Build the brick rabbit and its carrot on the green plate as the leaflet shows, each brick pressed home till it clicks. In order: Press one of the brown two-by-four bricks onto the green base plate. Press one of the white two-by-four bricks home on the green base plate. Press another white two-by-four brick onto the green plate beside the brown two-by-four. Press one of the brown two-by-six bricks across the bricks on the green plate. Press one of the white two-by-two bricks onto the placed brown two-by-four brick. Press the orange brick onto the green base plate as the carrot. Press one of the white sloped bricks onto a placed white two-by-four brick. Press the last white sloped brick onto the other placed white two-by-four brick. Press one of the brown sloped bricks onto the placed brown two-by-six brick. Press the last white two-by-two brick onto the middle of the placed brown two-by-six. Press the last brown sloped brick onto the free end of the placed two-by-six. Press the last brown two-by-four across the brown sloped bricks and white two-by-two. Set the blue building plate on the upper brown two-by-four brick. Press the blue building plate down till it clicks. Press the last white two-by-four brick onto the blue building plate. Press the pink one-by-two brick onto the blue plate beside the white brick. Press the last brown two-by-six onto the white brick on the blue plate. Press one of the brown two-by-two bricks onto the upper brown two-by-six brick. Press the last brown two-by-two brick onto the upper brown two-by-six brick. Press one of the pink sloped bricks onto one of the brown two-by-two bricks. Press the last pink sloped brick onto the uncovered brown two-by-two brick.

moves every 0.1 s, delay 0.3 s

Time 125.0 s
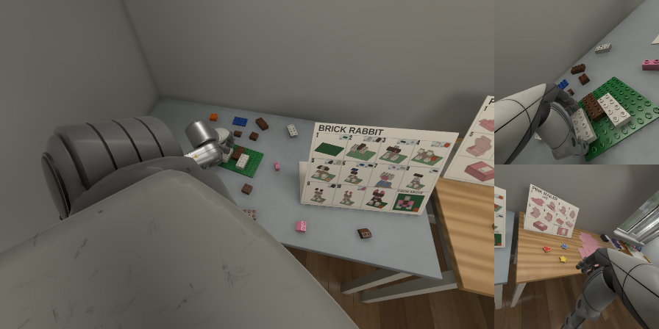C555 R663598228500600500583500556103t509490633i525612635m507613635r489613631e609602153 L477677389500600500461499408057t513486634i525413635m507412635r489453560e407616302 E555555

Lt503453485
L500500499t503453485
L502501498t503453485
L503501497500499500500t503453485
L503502497t503453485
L502502498t503453485
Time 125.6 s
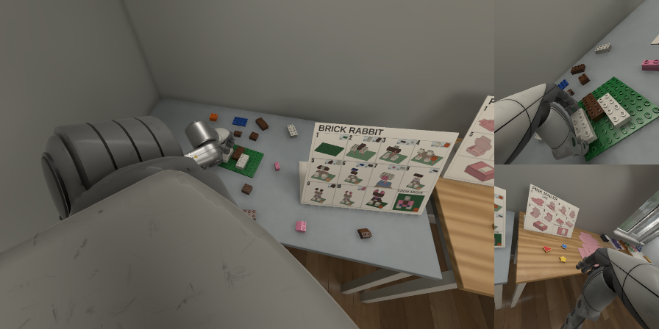C555 R663598228500600500583500556103t509490633i525612635m507613635r489613631e610602153 L477677389500600500461499408057t513486634i525413635m507412635r489453560e407616302 E555555

L501502498499500499500t503453485
L500501500t502453485
L499500501500500500500t502453485
L499500501t502453485
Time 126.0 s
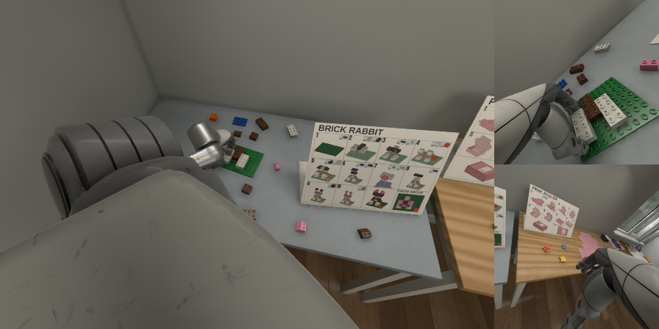C555 R663598228500600500583500556103t509490633i525612635m507613635r489613631e609602153 L478678388500600499462499407057t513486634i525413635m507412635r489453560e408618301 E555555

Lt502453485
L500500498t502453485
L499500497t502453485
L498500497t502453485
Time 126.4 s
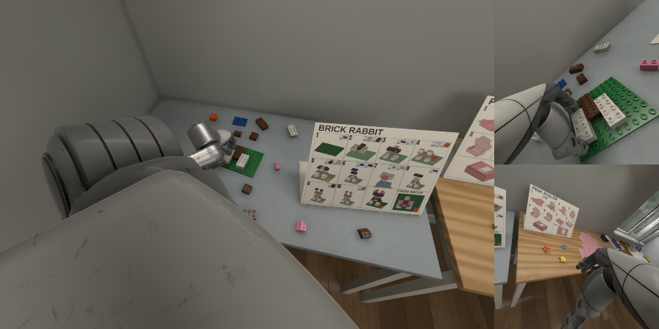C555 R663598228500600500583500556103t509490633i525612635m507613635r489613631e609602153 L478678388500600499462499407057t513486634i525413635m507412635r489453560e408618302 E555555

L497500499t502453485
L498502501t502453485
L500505501t502453485
L501507500t502452484
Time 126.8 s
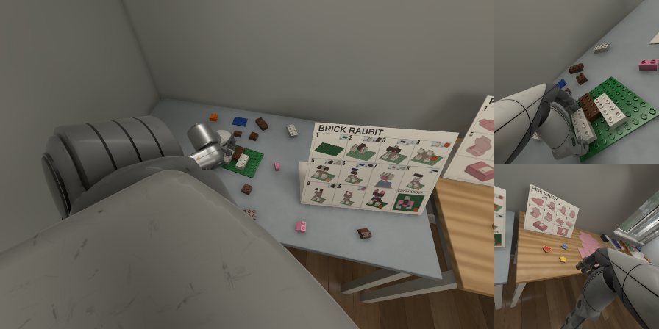C555 R663598228500600500583500556103t509490633i525612635m507613635r489613631e609602153 L478678388500600499462499407057t513486634i525413635m507412635r489453560e408618301 E555555

L501510500t502452485
L500512500t502452485i499524496
L500514499t505451485m499523493
L500514499t505451485
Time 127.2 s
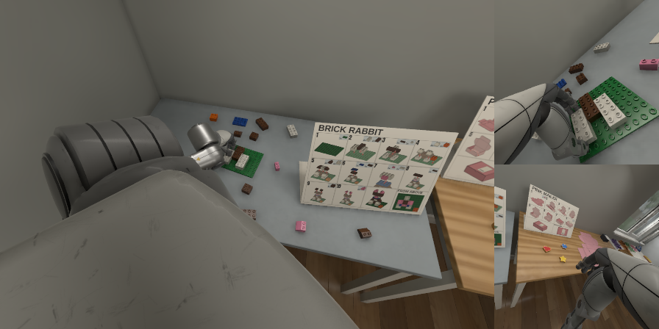C555 R664598228500600500583500556103t509490633i525612635m507613635r489613631e610602153 L478679389500600500462500408057t512487634i525414635m507413635r489453560e409618302 E555555

Lt505451485
L499511499t505451485
L499508499t505451485
L500506499t505451485
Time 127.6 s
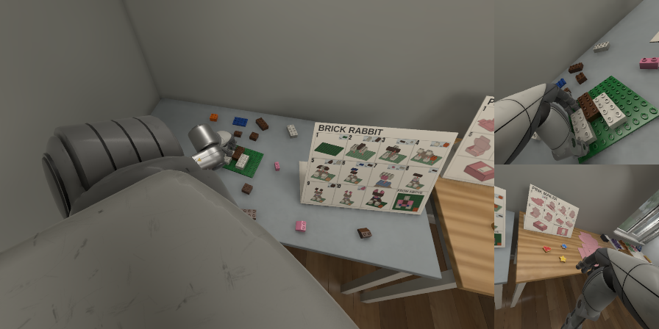C555 R664598228500600500583500556103t509490633i525612635m507613635r489613631e610602154 L478680389500600500462500407057t512487634i526414635m507414635r489453560e410619302 E555555

L500503499t505451485
L500502499t505451485
L499502499t505451485i498524495
Lt505451485
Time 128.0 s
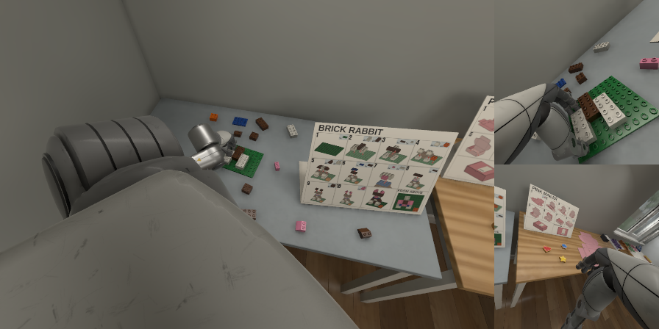C555 R664598228500600500583500556103t509490633i525612635m507613635r489613631e610602153 L479679388500600499462499407057t512487634i526414635m507414635r489453560e409618301 E555555

Lt505451485
Lt505451485
L499502499t502474496i499512499m500512498
Lt500501500i500501500m500501500
L499501499i500499500m499500500
Lm500499500
L499500499t500499500i500499500
